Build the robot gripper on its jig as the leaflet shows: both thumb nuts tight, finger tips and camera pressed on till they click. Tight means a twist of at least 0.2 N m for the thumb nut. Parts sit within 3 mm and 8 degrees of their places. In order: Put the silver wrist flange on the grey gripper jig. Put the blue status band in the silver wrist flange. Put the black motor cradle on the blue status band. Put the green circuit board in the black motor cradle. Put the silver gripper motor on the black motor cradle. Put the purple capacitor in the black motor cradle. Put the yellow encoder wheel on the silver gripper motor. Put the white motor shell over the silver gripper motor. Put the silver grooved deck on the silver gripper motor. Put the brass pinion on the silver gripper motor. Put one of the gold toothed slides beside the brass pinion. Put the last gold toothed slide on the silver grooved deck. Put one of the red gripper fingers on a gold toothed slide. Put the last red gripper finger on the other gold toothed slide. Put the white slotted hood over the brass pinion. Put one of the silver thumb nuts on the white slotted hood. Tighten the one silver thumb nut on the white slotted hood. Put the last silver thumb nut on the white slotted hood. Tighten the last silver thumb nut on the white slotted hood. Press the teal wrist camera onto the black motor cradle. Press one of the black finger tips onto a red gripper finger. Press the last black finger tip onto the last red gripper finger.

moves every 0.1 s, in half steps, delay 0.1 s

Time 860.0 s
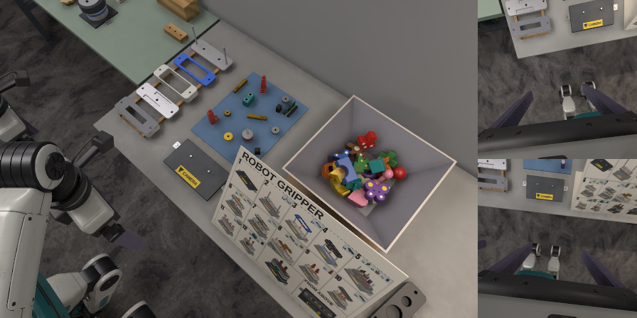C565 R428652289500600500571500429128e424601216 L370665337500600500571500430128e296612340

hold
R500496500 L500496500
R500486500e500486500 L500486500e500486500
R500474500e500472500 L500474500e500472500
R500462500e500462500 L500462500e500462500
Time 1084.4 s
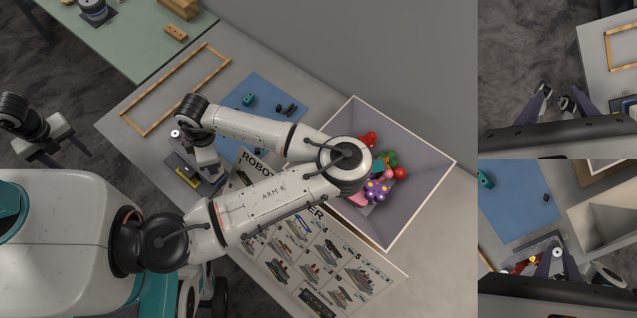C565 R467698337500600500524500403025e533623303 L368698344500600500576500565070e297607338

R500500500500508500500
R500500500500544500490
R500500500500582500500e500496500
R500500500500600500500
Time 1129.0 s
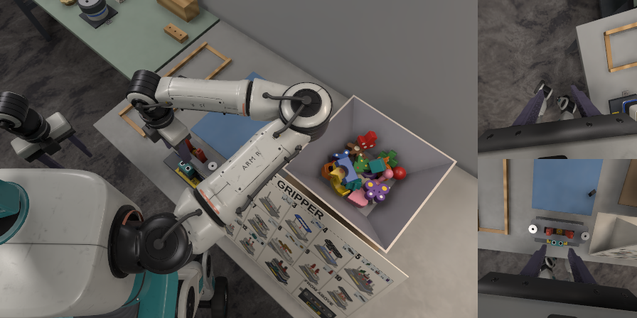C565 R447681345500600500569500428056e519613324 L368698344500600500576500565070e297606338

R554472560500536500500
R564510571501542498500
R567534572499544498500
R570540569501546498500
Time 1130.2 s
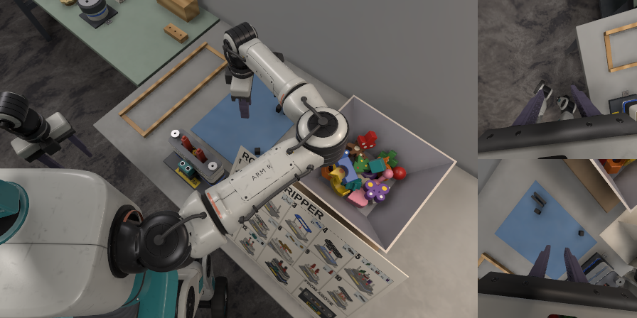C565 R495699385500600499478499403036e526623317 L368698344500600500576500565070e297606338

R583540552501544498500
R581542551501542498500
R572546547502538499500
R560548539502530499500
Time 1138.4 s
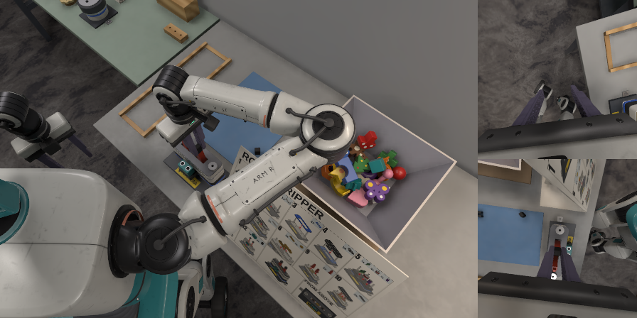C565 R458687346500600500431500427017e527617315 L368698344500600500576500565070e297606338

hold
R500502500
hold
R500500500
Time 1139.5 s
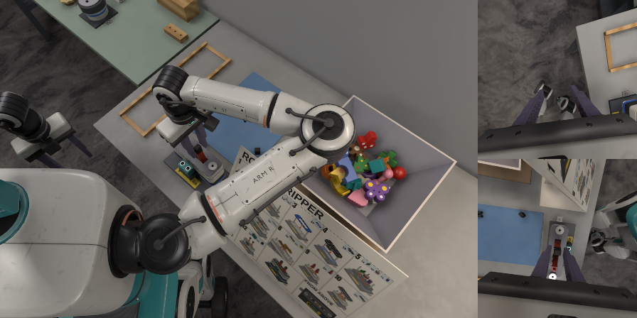C565 R458685346500600500431500428030e527616314 L368698344500600500576500565070e297606338

R540452513500516500500
R563462521500524500500
R576480527500530500500
R576502525500534500500
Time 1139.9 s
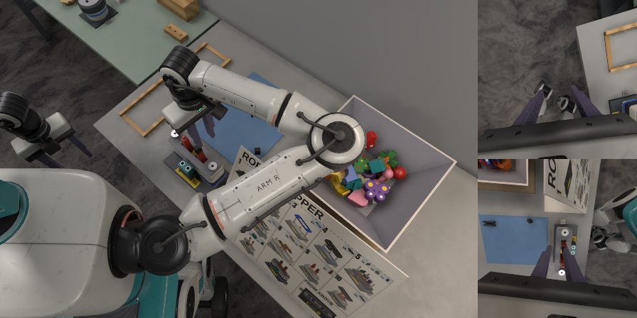C565 R469676350499600500421500438030e531617306 L368698344500600500576500565070e297606338

R570522523501534498500e516512463
R559546520501534498500
R551564520501534498500
R547574517500534500500
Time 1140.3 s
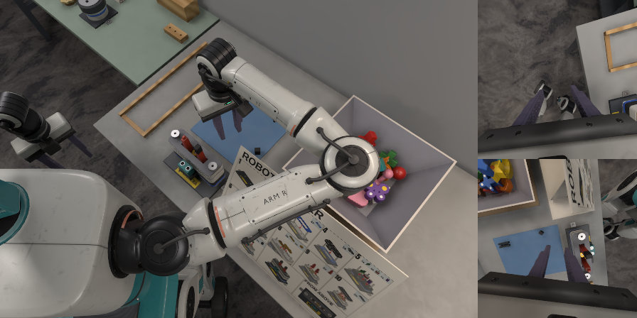C565 R483683355499600500408500461036e535621299 L368698344500600500576500565070e297607338

R545578516500534500500
R546580515501532498500
R543580516502532499500
R536576514502528501500
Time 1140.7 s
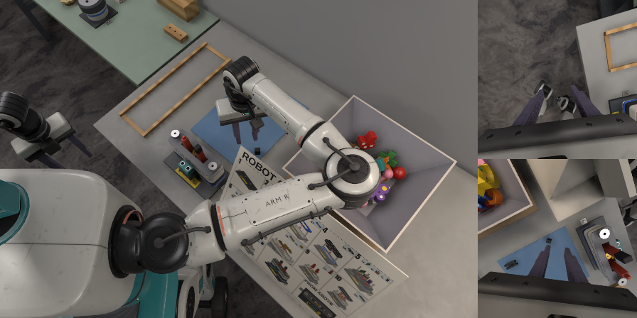C565 R493700358500600499401500486036e536626297 L368698344500600500576500565070e297607338

R528570510502520501500
R517552505501512498500
R506532502
R500516500
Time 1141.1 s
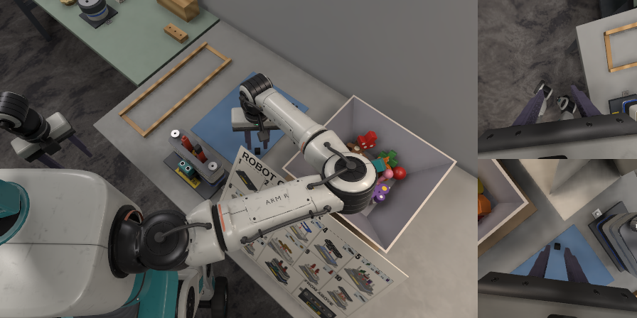C565 R498714360500600499400500499036e535628298 L368698344500600500576500565070e297607338

R498506499
hold
hold
R500502500
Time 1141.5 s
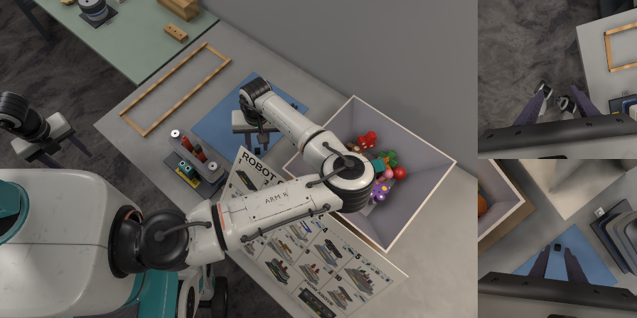C565 R498715360500600500400500499036e535629298 L368698344500600500576500565070e297607338

hold
R500500500
hold
R500502500e502494501
R500514500e501498502
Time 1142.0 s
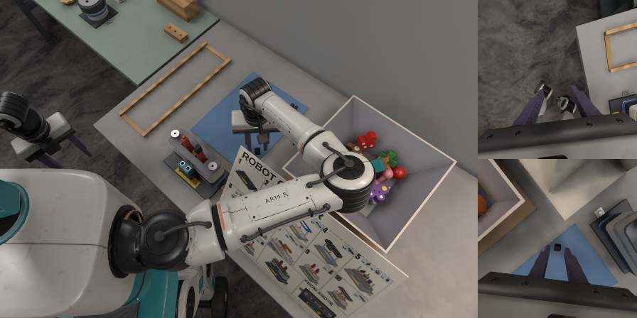C565 R498716360500600500400500499036e535629298 L368698344500600500576500565070e297607338

R501526498502500501500e499504502
R499528498e499506502
R498522499e498502506
R500514500
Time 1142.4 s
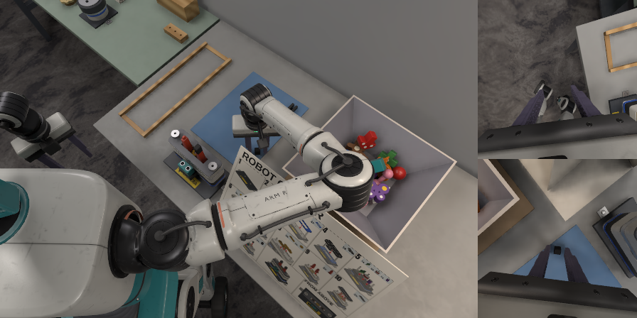C565 R498721360500600500400500499036e535629299 L368698344500600500576500565070e297606338

hold
hold
R500500500500500500464
hold
hold
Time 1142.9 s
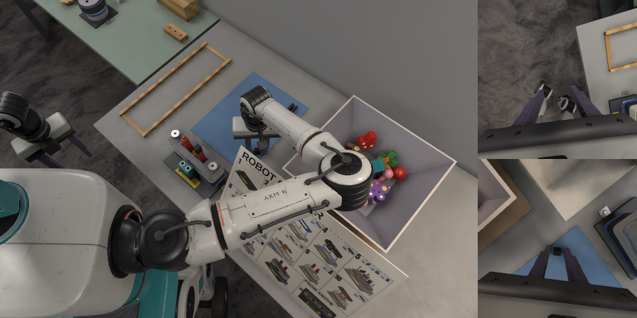C565 R498722360500600500400500499036e535629299 L368698344500600500576500565070e297606338

hold
hold
hold
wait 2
R500480500500498500500
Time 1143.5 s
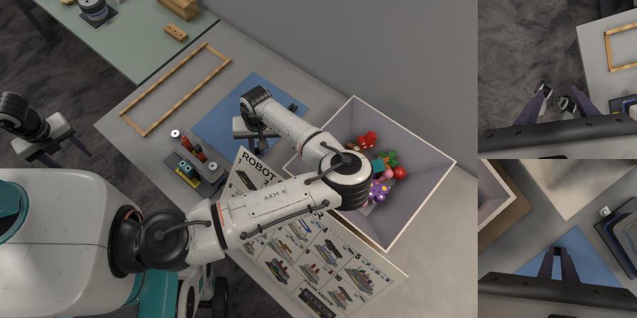C565 R498722360500600500400500499017e535629299 L368698344500600500576500565070e297606338

R493460502500496500500
R468446510500486500500
R444440516498476499500
R431438518498468499500
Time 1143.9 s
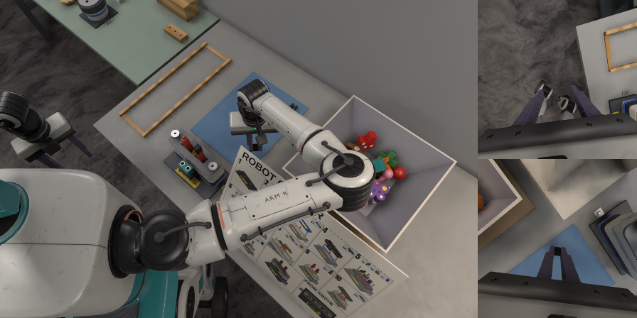C565 R494713361500600501400500491017e534627302 L368698344500600500576500565070e297606338

R425440515500466500500
R434448507500470500500
R444456499499474502500
R448460494499476502500e485476525
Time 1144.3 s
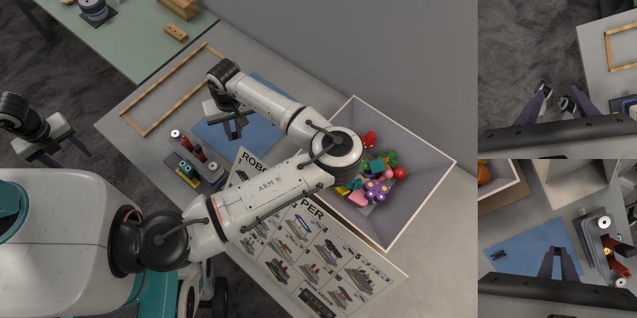C565 R478700363500600501405500468017e530623310 L368698344500600500576500565070e297606338

R449460490500476500500
R449460488498478499500
R450460486498478501500
R450460486499476502500
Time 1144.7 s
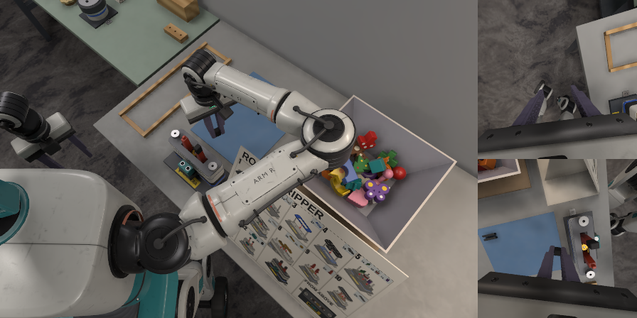C565 R467691361500600500412500452017e526618316 L368698344500600500576500565070e297607338

R449460488500476500500
R447460488500478500500
R448462486500478500500
R449468488500476500500
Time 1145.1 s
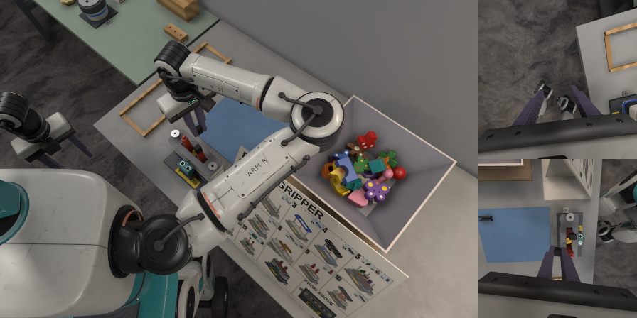C565 R456682358500600500422500437017e521613322 L368698344500600500576500565070e297607338

R453478489498478501500
R469500492498486501500
R488520497
R500520500
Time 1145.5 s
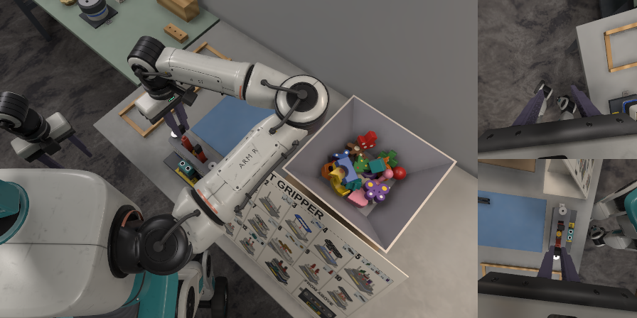C565 R448680356500600499432500427017e517613326 L368698344500600500576500565070e297607338

hold
R500502500
hold
R500502500
R500502500
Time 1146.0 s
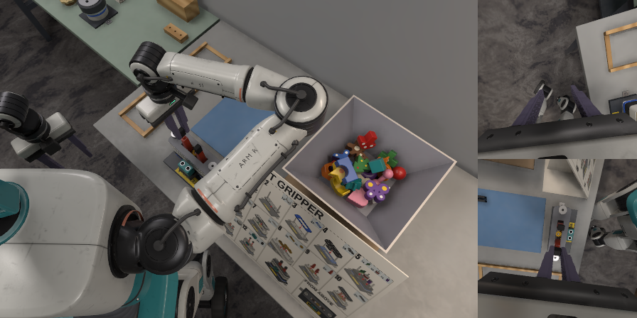C565 R448682356500600500432499427017e517613326 L368698344500600500576500565070e297607338

hold
hold
R500508500
R500514500
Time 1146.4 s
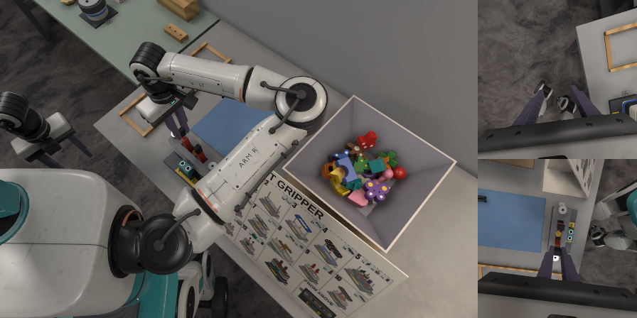C565 R448682356500600499432499427017e517613326 L368698344500600500576500565070e297607338

R500514500
R500512500
R498512499
R500512500e500498500
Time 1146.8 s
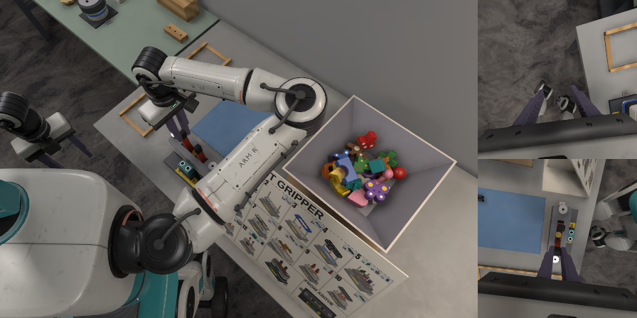C565 R448685356500600500432499427017e517614327 L368698344500600500576500565070e297607338

R500514500
R500516500
R500518500
R500520500500500500500
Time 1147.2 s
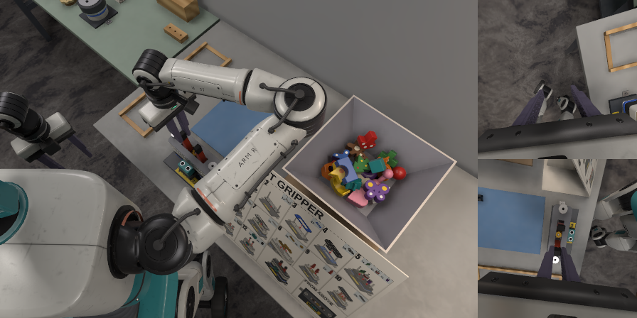C565 R448687356500600500432500427017e517615327 L368698344500600500576500565070e297606338

R500516500
hold
hold
R500504500
R500496500
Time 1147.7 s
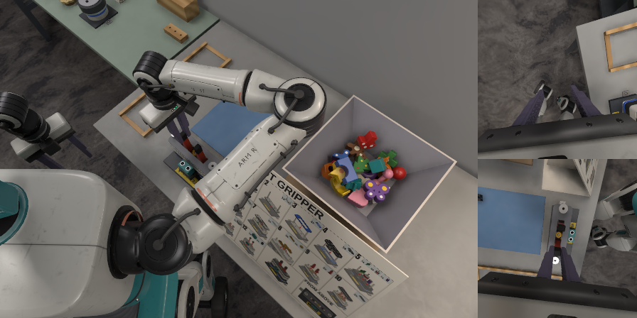C565 R447687356500600500432500427017e517615327 L368698344500600500576500565070e297606338

R500494500
hold
hold
hold
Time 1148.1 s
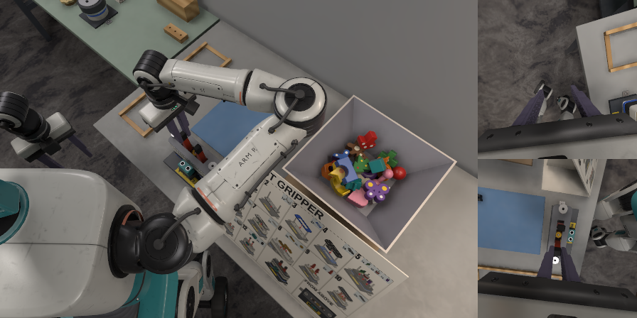C565 R447687356500600500432500427017e517615327 L368698344500600500576500565070e297606338

R500502500
R500506500500500500513
hold
R500502500
hold
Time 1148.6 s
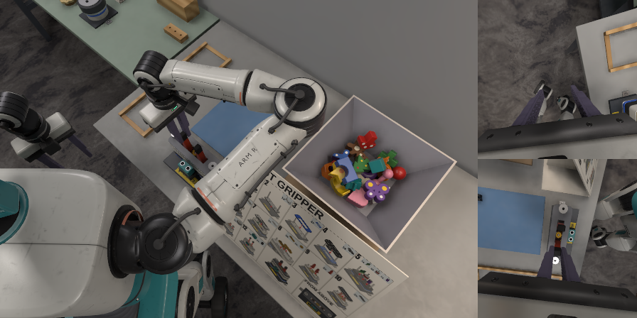C565 R448687356500600500432500427023e517615327 L368698344500600500576500565070e297606338

hold
hold
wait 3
R500484500
R502466499500500500540
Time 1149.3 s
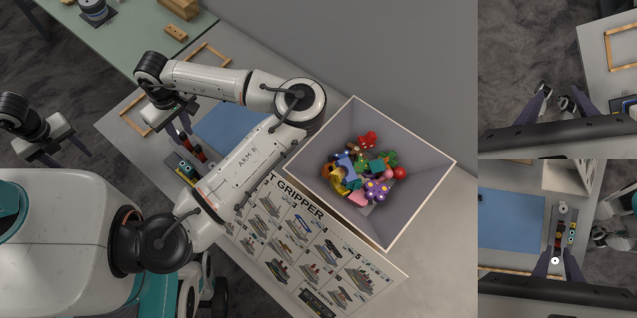C565 R447686356500600500432500427030e517614327 L368698344500600500576500565070e297606338

R515452490501500498540
R531444479500500500540
R549450466500500500540
R566460454500500500540
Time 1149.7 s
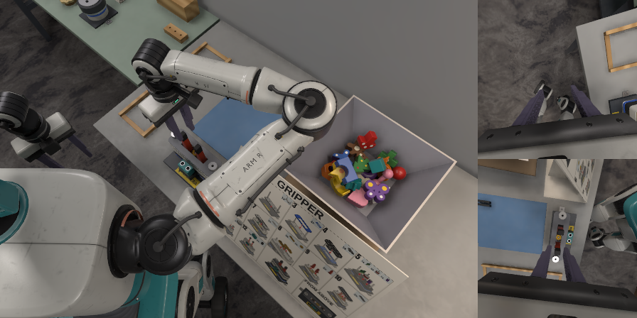C565 R454675351500600500432500427030e522612319 L368698344500600500576500565070e297606338

R574464450500500500540
R571464451498500499540
R566468454499500498540
R559472460499500498526
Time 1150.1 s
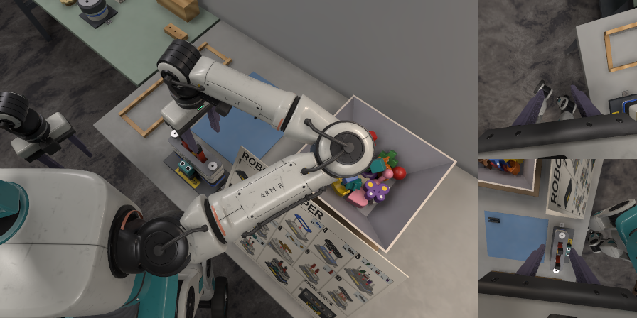C565 R470667341499600501432500427076e533615302 L368698344500600500576500565070e297606338

R543480470
R528488481
R515494492
hold
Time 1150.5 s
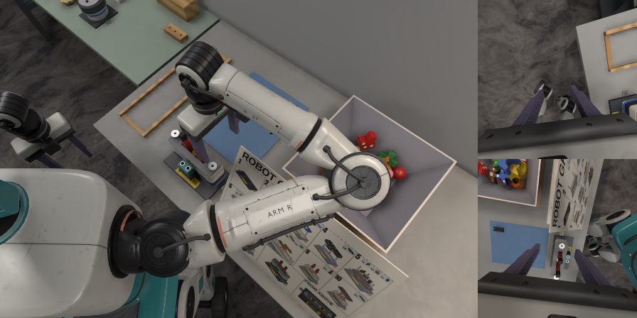C565 R477664336500600501432500427090e536617294 L368698344500600500576500565070e297606338

hold
hold
hold
hold
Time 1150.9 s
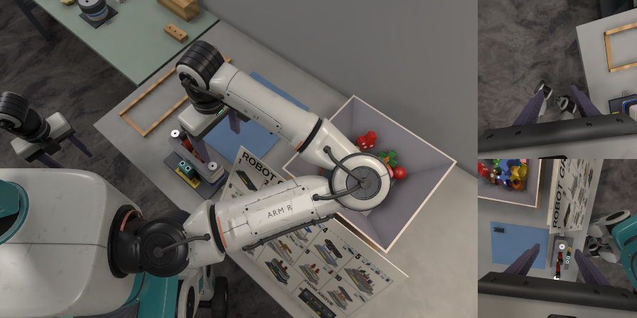C565 R477664336500600500432500427090e536617294 L368698344500600500576500565070e297606338

hold
hold
hold
hold
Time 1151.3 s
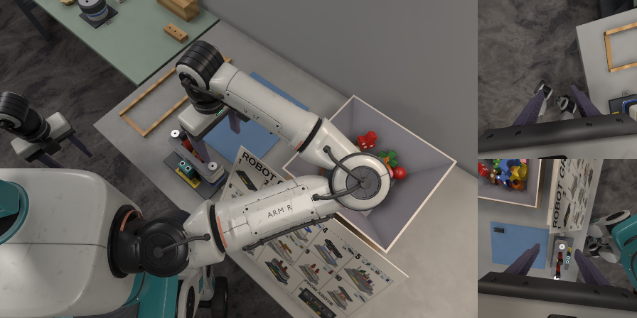C565 R477664336500600500432500427090e536617295 L368698344500600500576500565070e297606338

hold
hold
hold
hold
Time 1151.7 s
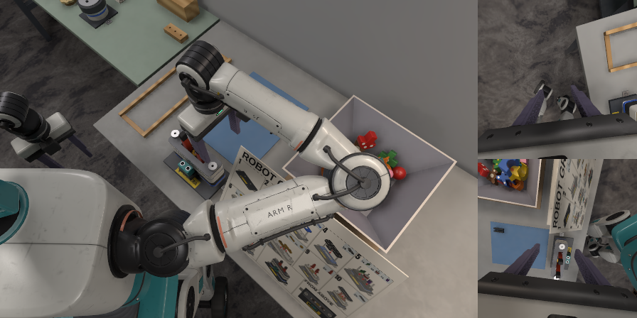C565 R477664336500600500432500427090e536617295 L368698344500600500576500565070e297606338

done
